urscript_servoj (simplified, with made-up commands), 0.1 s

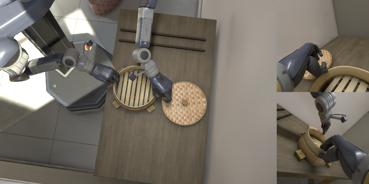R joints -12 -16 -38 121 -46 -50 36, 379 24 79, 48 12 -87, 83 26 50, 1, tips 14 37 123, 24 53 125, 4 53 125, -10 43 56, -22 42 51. L joints 38 76 -108 92 7 -41 107, 617 74 96, 37 -35 -86, -93 -7 -37, 11, tips 17 -28 106, 18 -66 108, 6 -44 74, -10 -40 66, -21 -39 59. Torso joints 557. Base. Camera 707 -196 1463, -14 17 -98, 79 62 -1
right: servoj([-0.2024, -0.2719, -0.6601, 2.1044, -0.8022, -0.8745, 0.6248])
right: rq_move(253)
right: set_thumb([0.014, 0.037, 0.123])
right: set_index([0.024, 0.053, 0.125])
right: set_middle([0.004, 0.053, 0.125])
right: set_ring([-0.010, 0.043, 0.056])
right: set_little([-0.022, 0.042, 0.051])
left: servoj([0.6713, 1.3183, -1.8801, 1.6031, 0.1278, -0.7129, 1.8620])
left: rq_move(225)
left: set_thumb([0.017, -0.028, 0.106])
left: set_index([0.018, -0.066, 0.108])
left: set_middle([0.006, -0.044, 0.074])
left: set_ring([-0.010, -0.040, 0.066])
left: set_little([-0.021, -0.039, 0.059])
set_torso([0.557])
set_base([0.000, 0.000, 0.0000])

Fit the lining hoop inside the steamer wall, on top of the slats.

right: servoj([-0.1859, -0.1640, -0.6854, 2.1121, -0.6481, -1.0690, 0.5381])
right: rq_move(255)
right: set_thumb([0.015, 0.057, 0.115])
right: set_index([0.021, 0.042, 0.120])
right: set_middle([0.005, 0.037, 0.115])
right: set_ring([-0.011, 0.042, 0.056])
right: set_little([-0.021, 0.041, 0.052])
left: servoj([0.6708, 1.2997, -1.8816, 1.5928, 0.1089, -0.7086, 1.8641])
left: rq_move(223)
left: set_middle([0.006, -0.044, 0.075])
left: set_little([-0.022, -0.039, 0.059])
set_base([0.000, 0.000, -0.0003])
